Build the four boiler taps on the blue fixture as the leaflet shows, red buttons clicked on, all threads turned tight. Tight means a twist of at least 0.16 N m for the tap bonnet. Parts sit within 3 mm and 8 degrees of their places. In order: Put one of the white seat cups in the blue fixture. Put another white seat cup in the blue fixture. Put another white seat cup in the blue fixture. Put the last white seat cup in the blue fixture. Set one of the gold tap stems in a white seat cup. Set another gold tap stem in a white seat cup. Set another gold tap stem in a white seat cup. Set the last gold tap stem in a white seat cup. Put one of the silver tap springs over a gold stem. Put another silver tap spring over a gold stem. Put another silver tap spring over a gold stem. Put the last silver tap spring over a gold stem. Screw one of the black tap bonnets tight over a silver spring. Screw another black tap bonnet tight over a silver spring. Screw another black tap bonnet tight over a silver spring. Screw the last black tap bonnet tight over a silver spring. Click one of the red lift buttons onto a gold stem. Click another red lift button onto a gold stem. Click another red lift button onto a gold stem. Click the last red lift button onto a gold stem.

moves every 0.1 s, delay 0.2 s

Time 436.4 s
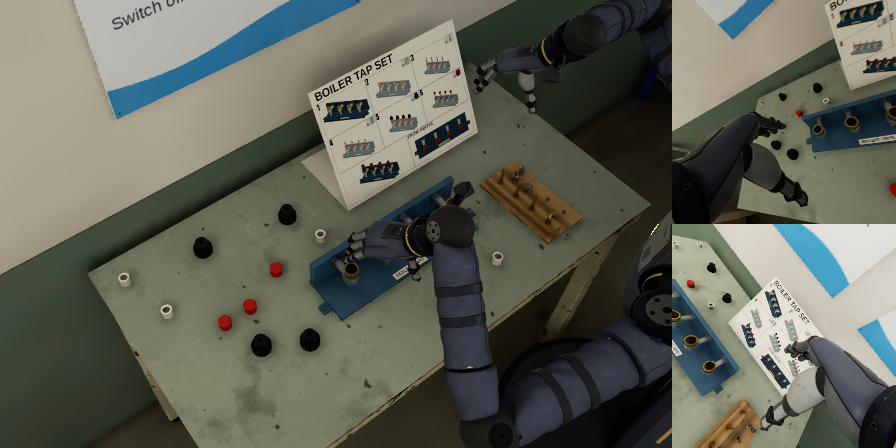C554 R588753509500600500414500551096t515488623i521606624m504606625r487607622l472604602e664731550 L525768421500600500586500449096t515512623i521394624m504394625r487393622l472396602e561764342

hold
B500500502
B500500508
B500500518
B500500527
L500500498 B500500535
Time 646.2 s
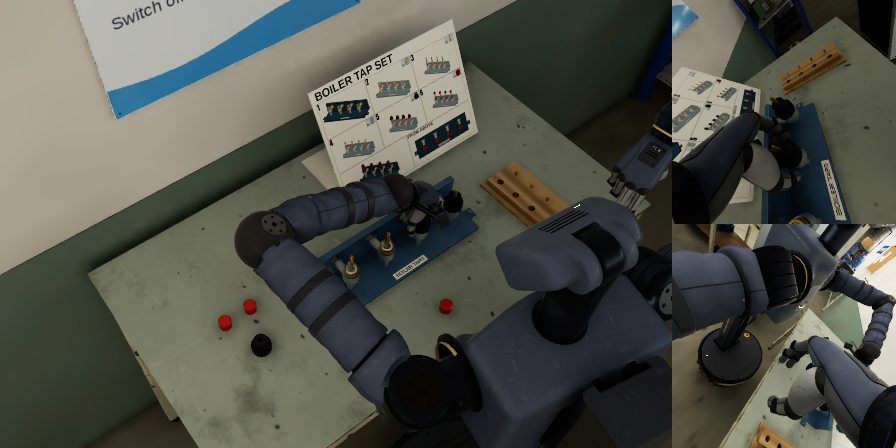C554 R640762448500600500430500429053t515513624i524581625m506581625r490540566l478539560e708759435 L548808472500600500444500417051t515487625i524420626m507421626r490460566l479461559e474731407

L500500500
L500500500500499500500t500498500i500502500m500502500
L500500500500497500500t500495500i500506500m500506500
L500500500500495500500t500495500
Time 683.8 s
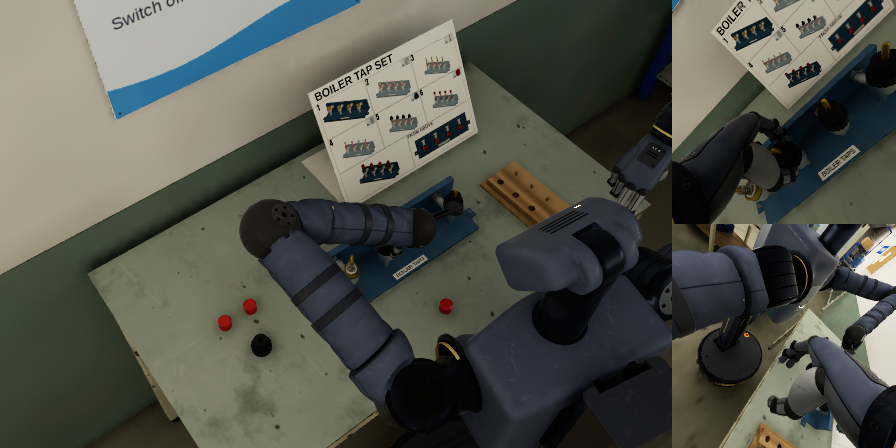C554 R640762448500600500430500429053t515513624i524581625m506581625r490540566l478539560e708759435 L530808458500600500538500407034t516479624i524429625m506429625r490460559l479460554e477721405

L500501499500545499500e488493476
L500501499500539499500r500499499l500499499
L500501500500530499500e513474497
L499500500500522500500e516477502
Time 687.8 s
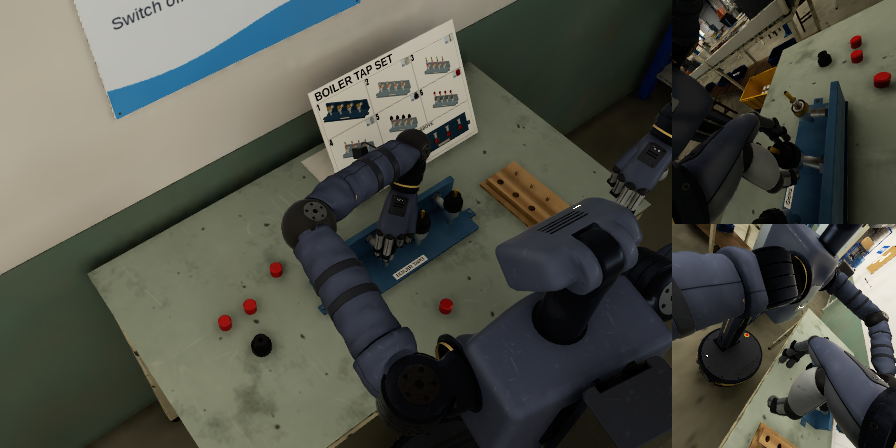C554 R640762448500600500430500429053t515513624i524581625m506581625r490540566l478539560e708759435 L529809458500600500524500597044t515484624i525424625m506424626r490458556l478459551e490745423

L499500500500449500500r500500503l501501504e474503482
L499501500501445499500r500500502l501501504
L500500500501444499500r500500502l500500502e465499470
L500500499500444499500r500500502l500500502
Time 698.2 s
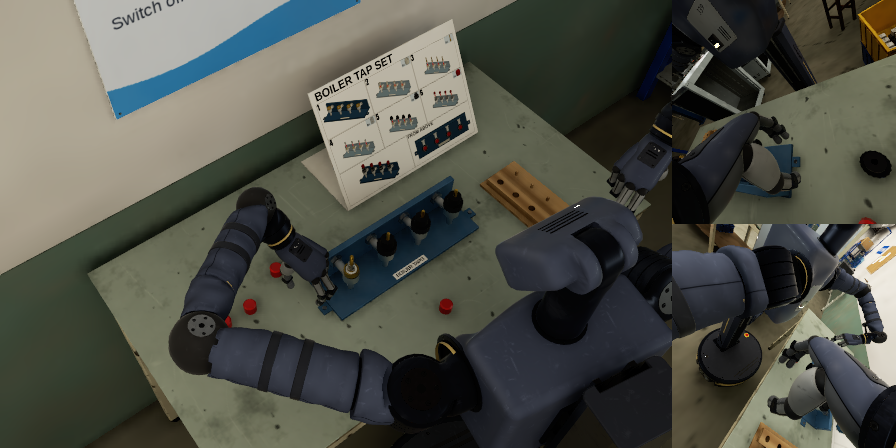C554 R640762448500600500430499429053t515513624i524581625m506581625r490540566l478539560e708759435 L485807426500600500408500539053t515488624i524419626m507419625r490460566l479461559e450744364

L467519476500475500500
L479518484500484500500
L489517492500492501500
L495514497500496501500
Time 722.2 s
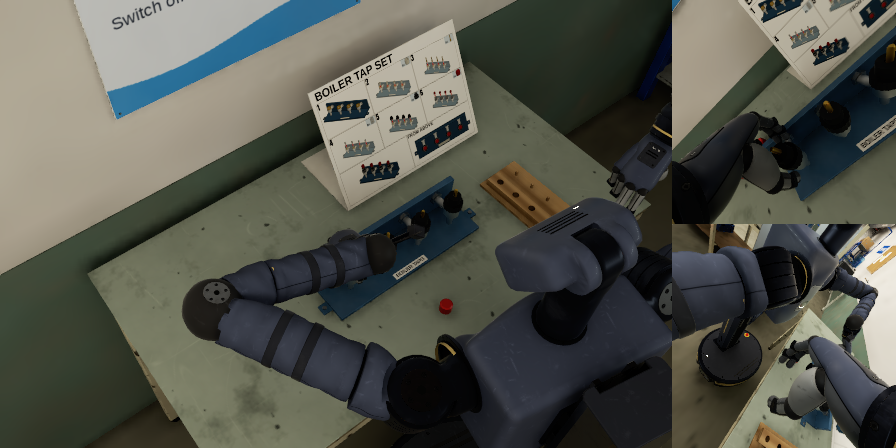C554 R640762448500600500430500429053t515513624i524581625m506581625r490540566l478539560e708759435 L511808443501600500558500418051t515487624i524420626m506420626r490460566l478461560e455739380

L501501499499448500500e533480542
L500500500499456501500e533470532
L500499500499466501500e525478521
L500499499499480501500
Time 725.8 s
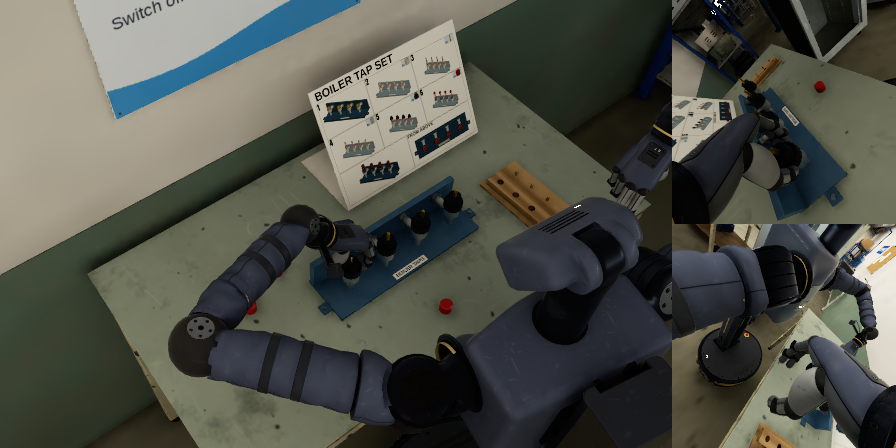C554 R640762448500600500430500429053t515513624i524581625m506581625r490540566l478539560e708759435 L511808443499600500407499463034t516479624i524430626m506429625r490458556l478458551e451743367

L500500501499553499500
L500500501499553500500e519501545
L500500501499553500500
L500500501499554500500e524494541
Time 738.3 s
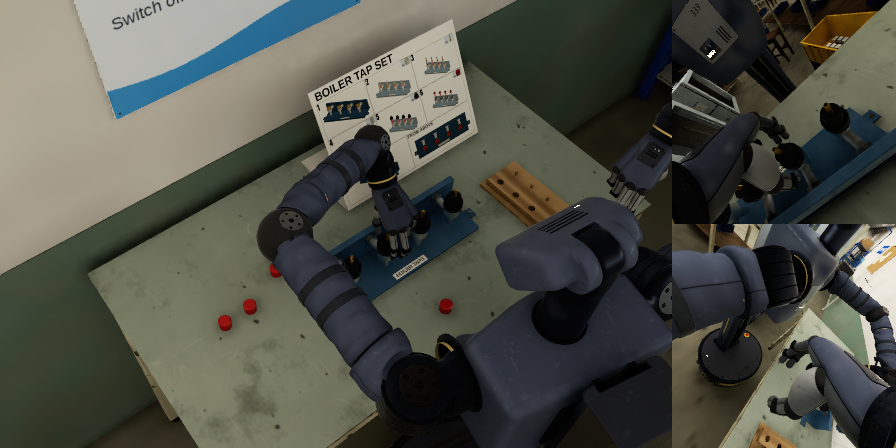C554 R640762448500600500430500429053t515513624i524581625m506581625r490540566l478539560e708759435 L529807458500600500451500587053t515487624i524419626m506419626r490460566l478461559e481743417

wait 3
Lt500495500i500505500m500506500
hold
Li500505500m500506500
Lt499496500i500506500m500506500
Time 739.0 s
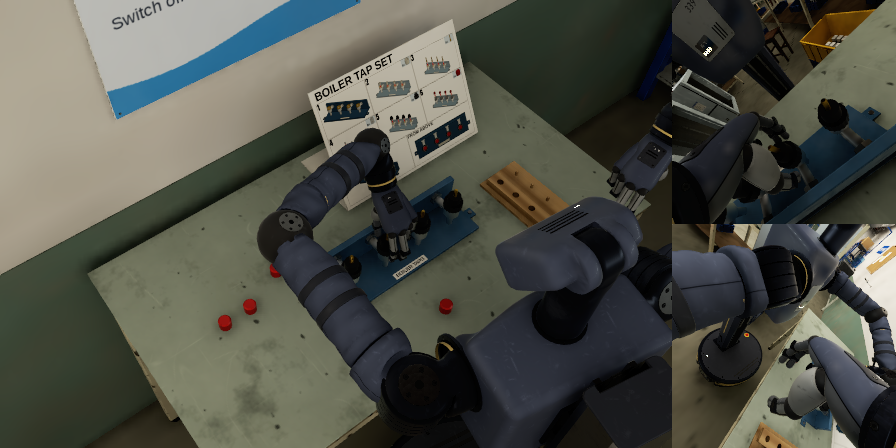C554 R640762448500600500430500429053t515513624i524581625m506581625r490540566l478539560e708759435 L529809458500600500451500587051t515487624i524420626m506420626r490460566l478461559e481744417

Lt499496500i500506500m501506500
Li500506500m501501500
Lt500496500i500500499m500500499
Lt501495499i499504499m500505498
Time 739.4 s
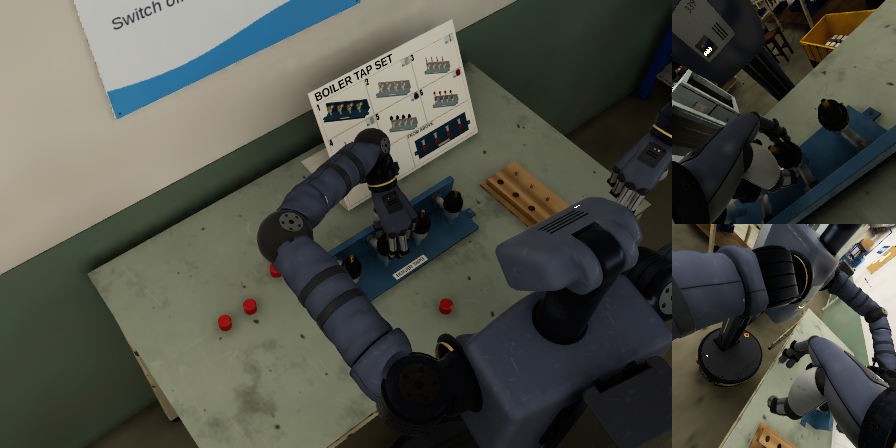C554 R640762448500600500430500429053t515513624i524581625m506581625r490540566l478539560e708759435 L529809458500600500451500587039t515481624i524426626m506427626r490460566l478461559e481744417

Lt501486497i499509498m499510497r500500497l501500498
Lt501483496i499512498m500512497
Lt501483496i499512498m500512497r500500497l501500497
Lt502480495i498512497m500513496r500500497
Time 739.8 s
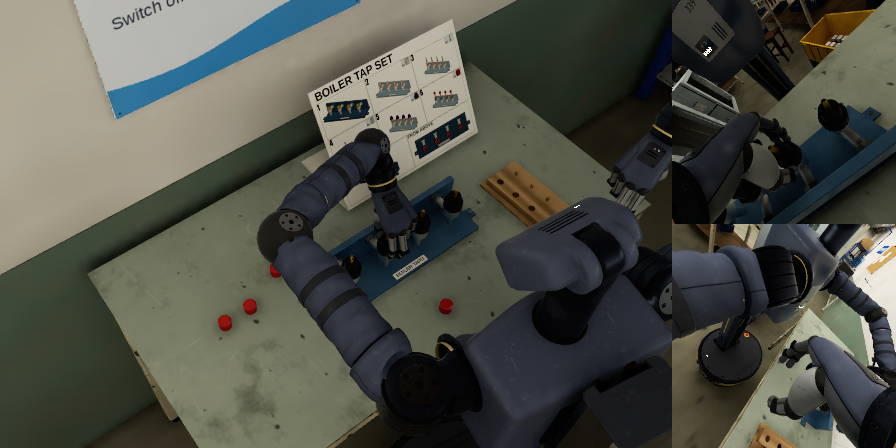C554 R640762448500600500430500429053t515513624i524581625m506581625r490540566l478539560e708759435 L529809458500600500451500587036t515479624i524428625m506427625r490460565l479461558e481744417

L499500500500501500500t502477494i498513497m500514495r500500497l500500498
L499500500500503500500t502476493r500500497l500500498
L499499500500510500500r500500497l500500498e507496505
L499500500499520500500l500499498
L499500500499527500500i498514497r500499497l500499498
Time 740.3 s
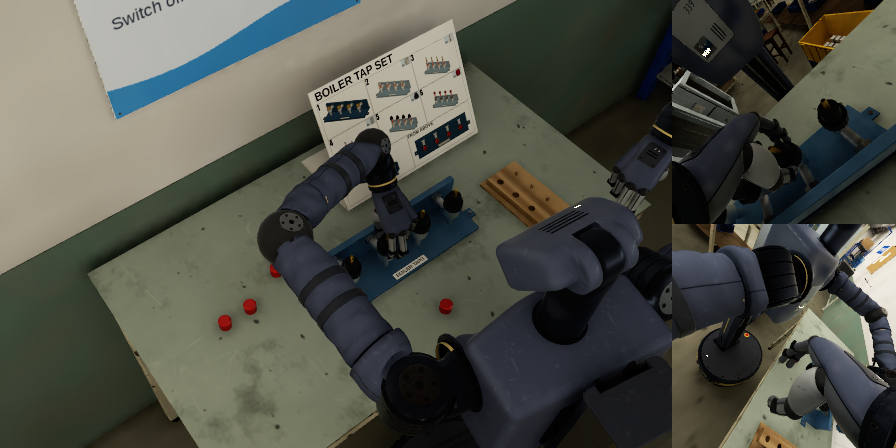C554 R640762448500600500430500429053t515513624i524581625m506581625r490540566l478539560e708759435 L529809458500600501453500588035t515478624i524429625m506428626r490460561l479460555e481744417

L498500500500530500500t497477494l500499498e516498511
L497500500500524500500
L497500500500513501500t490478493i500516496m500511496r500499499l500499498
Lt488478493
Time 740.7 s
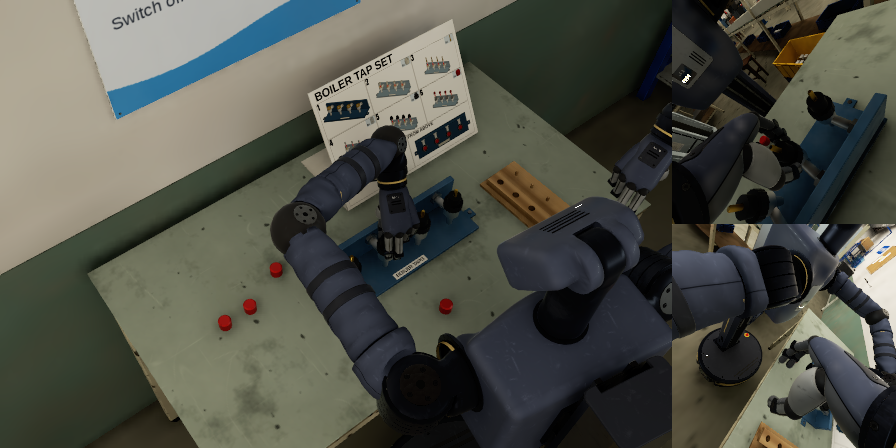C554 R640762448500600500430500429053t515513624i524581625m506581625r490540566l478539560e708759435 L530808458501600500485500599034t523477624i522427626m506430625r490459558l478459553e487743421

Lt487477493i500514496r500499499
L499500501500501500500
L499500501500506500500t486477493r499499499
L499500501500515500500
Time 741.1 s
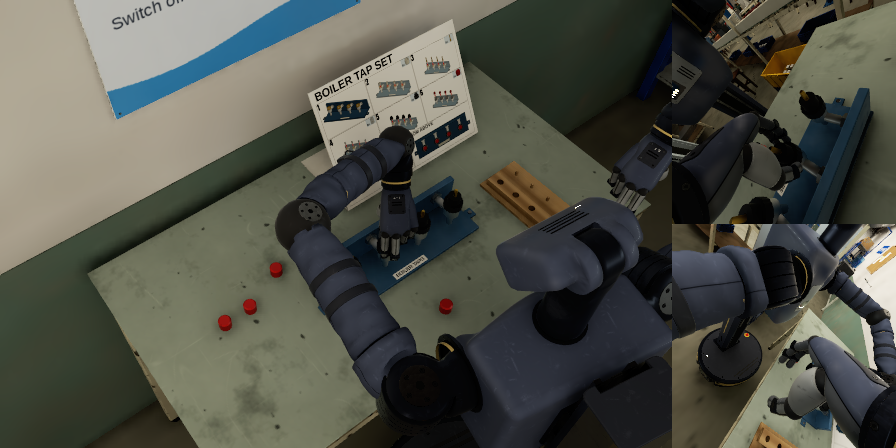C554 R640762448500600500430500429053t515513624i524581625m506581625r490540566l478539560e708759435 L530808457500600500495500600032t523477624i524429625m505430625r490459557l478458551e488743422

L499500500500516500500t484477493i499513497m502511497r500499499
L499501501500510500500
hold
hold
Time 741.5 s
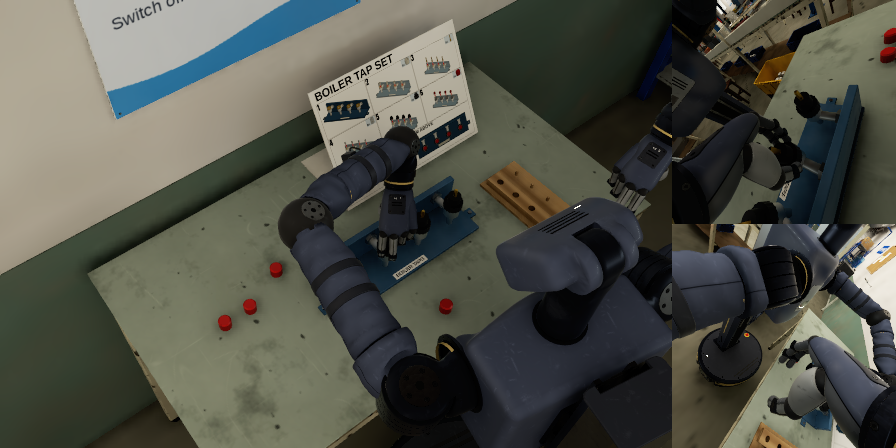C554 R640762448500600500430500429053t515513624i524581625m506581625r490540566l478539560e708759435 L529808458501600500509500600032t523477624i525429625m504430625r490458556l478458551e490743423

L499501500501494501500t493483496i499510498m501508498e499499500
L499501500501486501500t496494499i500503500m501503500
L499501500500485500500t505500500i499499500m499500500
L499501500500487500500t505501500i499498500m499498500
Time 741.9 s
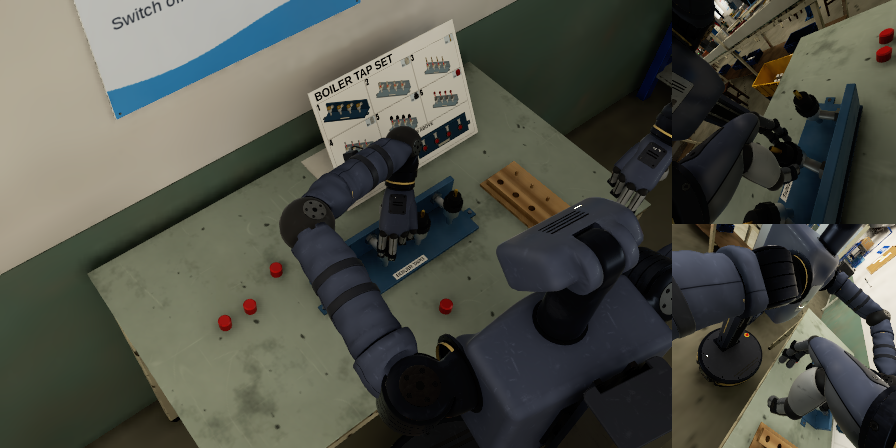C554 R640762448500600500430500429053t515513624i524581625m506581625r490540566l478539560e708759435 L530808458500600500506500600033t518478624i525429625m505430625r490457556l478458551e490743423

L499501500500492500500t505502500i499497500m499497500
Lt503503500i500496500m500496500
Lt497507500i500493500m501491500r500501504l500501504
L500498500t495506500i499494500m502493500l500501503e501496500
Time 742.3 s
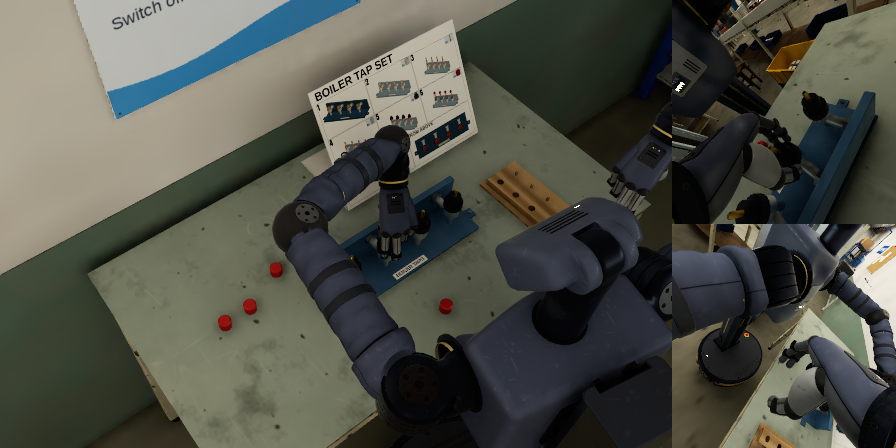C554 R640762448500600500430500429053t515513624i524581625m506581625r490540566l478539560e708759435 L529808458500600500487500599038t522480625i525426626m504427625r490457556l478458551e487744421

L500489499t494505500r500502507l501502506e500490498
L498477499500499500500t495502500r500500504l500500503e498486496
L491468497500495500500m501500500r500500504l500500503e491483490
L481464493500490500500r500500502l500500502e483481483
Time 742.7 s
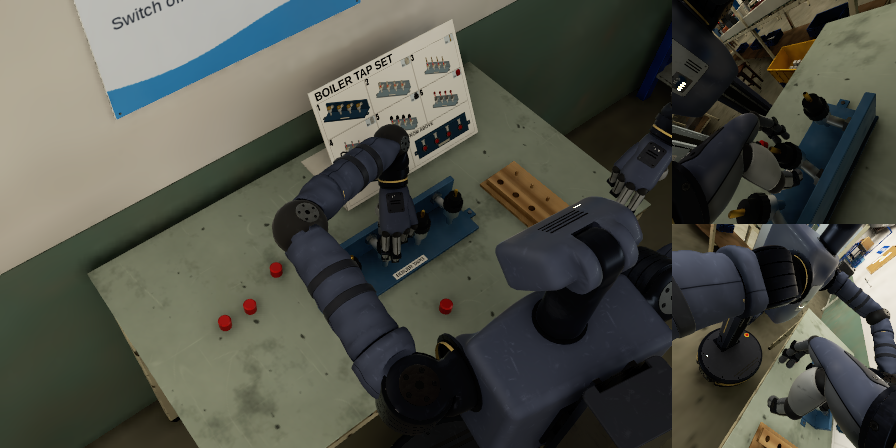C554 R640762448500600500430500429053t515513624i524581625m506581625r490540566l478539560e708759435 L529807458500600500487500599052t518486625i524420626m505419625r490459560l478460554e487742421

L464470487500482500500r500500502e469485471
L450480482500474500500r500500502e459491460
L440491479500469500500r500500502l501500501e455499452
L436501478500467500500r500501501e458504449
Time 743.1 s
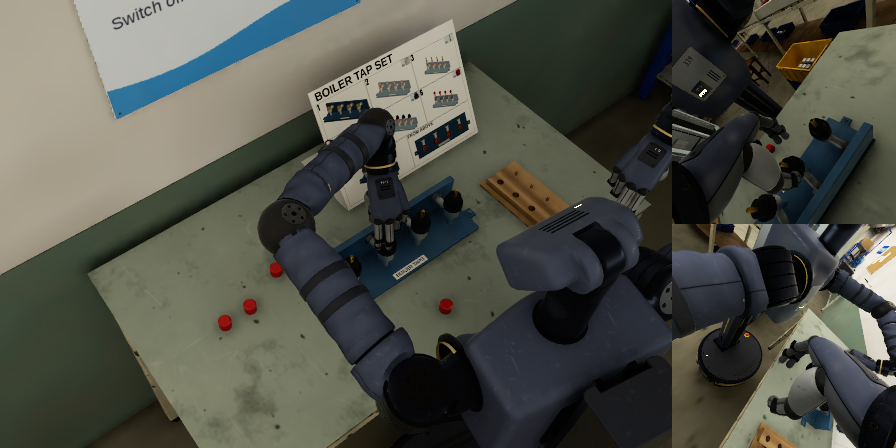C554 R640762448500600500430499429053t515513624i524581625m506581625r490540566l478539560e708759435 L521793455500600500473500596053t515487625i524419626m506419625r490459564l478460558e479735414

L437511478500467499500r500501501e463508448
L439519479500468500500l500501501e469514451
L442527479499470500500e475518454
L444533480499471500500e481518459
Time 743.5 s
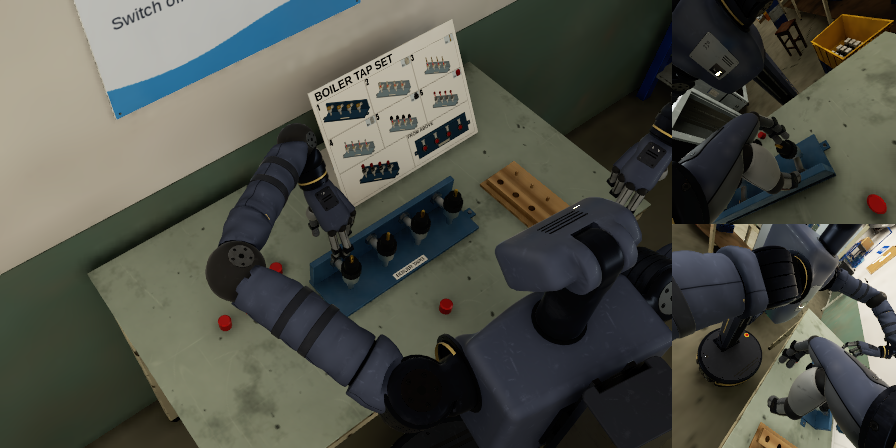C554 R640762448500600500430500429053t515513624i524581625m506581625r490540566l478539560e708759435 L495793446500600501432500573053t515487625i524419626m506419625r490460566l479460559e461736392

L446537482500472500500e486517464
L450539483500474501500e489519470
L460537486500479501500e493517477
L471534489501485501500e496512485
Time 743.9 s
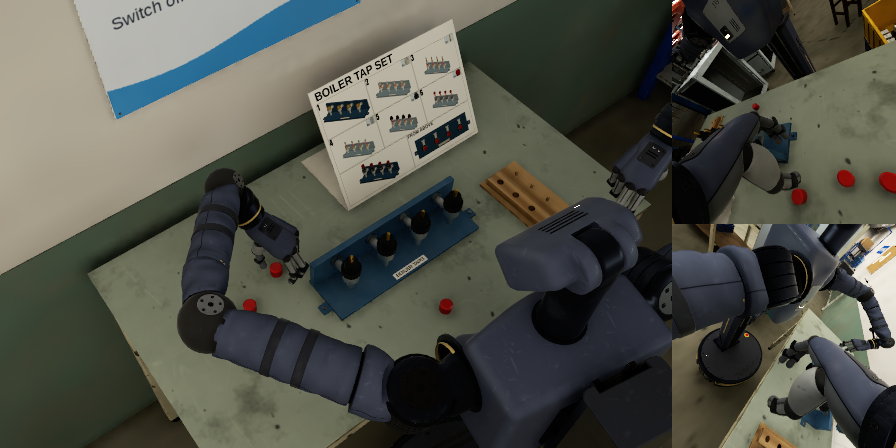C554 R640762448500600500430500429053t515513624i524581625m506581625r490540566l478539560e708759435 L470806438501600500407501537053t515487625i524419626m506419625r490460566l479461559e453743375

L483527494500492500500
L493518498500497500500
L499509500
hold
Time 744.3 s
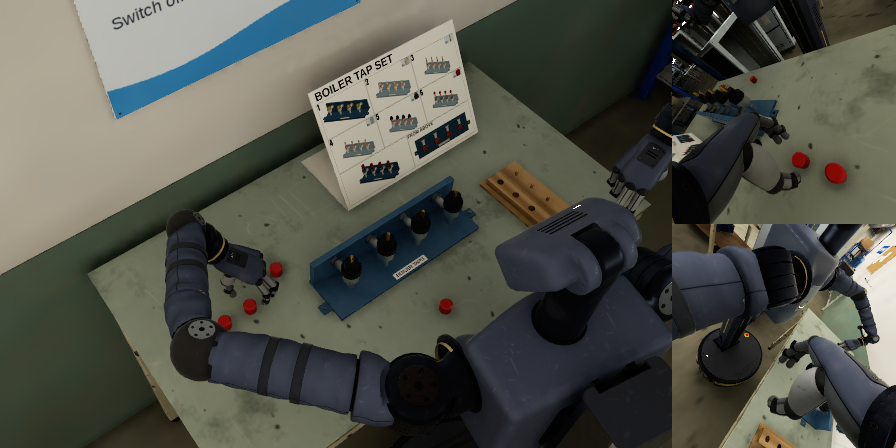C554 R639762448500600500430500429053t515513624i524581625m506581625r490540566l478539560e708759435 L457821433500600500401500514053t515487625i524419626m506419625r490460566l479461560e450750369

hold
hold
hold
L500507500t500496500i500504500m500504500
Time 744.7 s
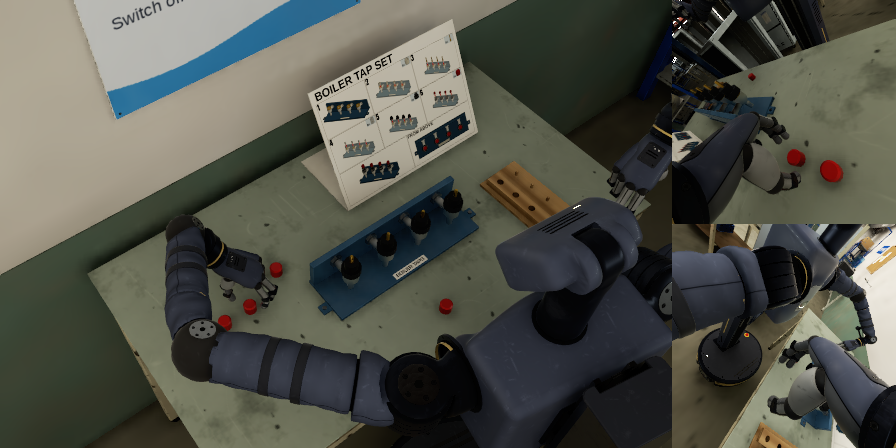C554 R640762448500600500430500429053t515513624i524581625m506581625r490540566l478539560e708759435 L457823433500600500401500513053t515487625i524419626m506419625r490460566l479461560e450751369

L501514500t500495500i500505500m500505500
L501516500i500505500m500505500
L500513500t500496500i500505500m500505500
L500508500i500502500m500501500
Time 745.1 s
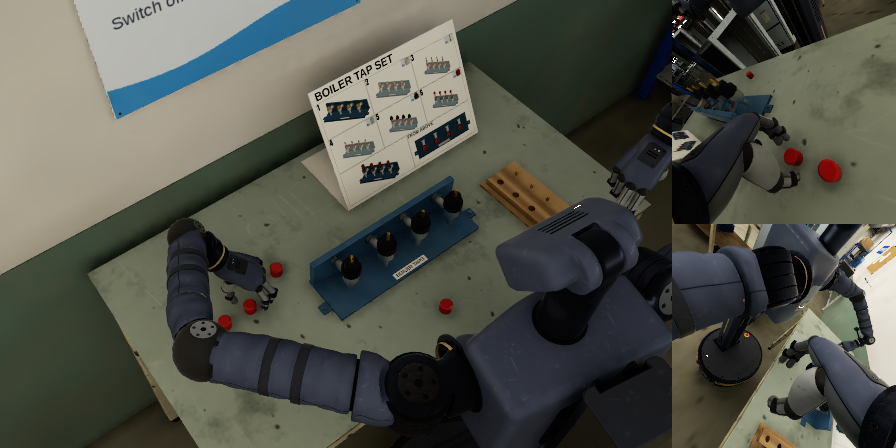C554 R640762448500600500430500429053t515513624i524581625m506581625r490540566l478539560e708759435 L457827433500600500401500513046t515484625i524423626m506423625r490460566l479461560e450752369

Lt500489498i500506499m500505499r500500498l500499499
Lt500497499i500502499m500502499r499500500l501500500
Lt499500500i500500499m500501500
Lt499500501i500503501m500503501r500500501l500500501
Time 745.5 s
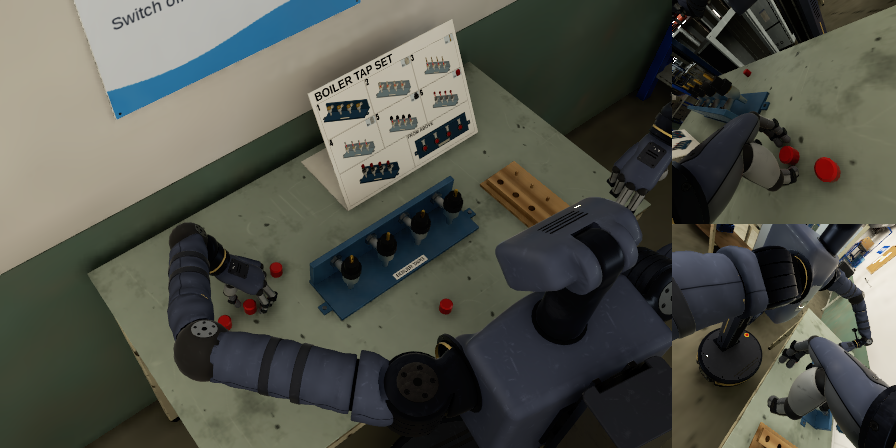C554 R640762448500600500430500429053t515513624i524581625m506581625r490540566l478539560e708759435 L457830433500600500401500513034t516477624i524428625m506427625r490460565l479461559e451754370

Lt500498501i500503501m500504501
Lt500496500m500505500
Lt500495500i500506500m500506500
Lt500495500i500506500m500505500
Li500506500m500505500
